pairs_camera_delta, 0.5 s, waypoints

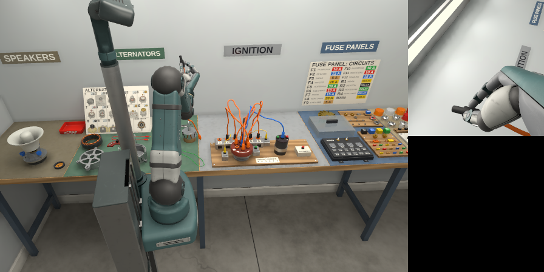R -95 -330 1289, -53 -82 23, 82 -42 37, 0, tips 16 37 124, 17 58 125, 7 45 63. Base. Camera 1895, -2 -81 -58

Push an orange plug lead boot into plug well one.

position x=-72 y=+13 z=+85 rotation rx=-1.9 ry=-4.2 rz=-4.4 grip=-1 thumb thumb_x=+2 thumb_y=+22 thumb_z=-8 index index_x=+4 index_y=-23 index_z=-11 middle middle_x=+0 middle_y=+0 middle_z=+0 | base forward=+0 left=+0 turn_left=+0.0
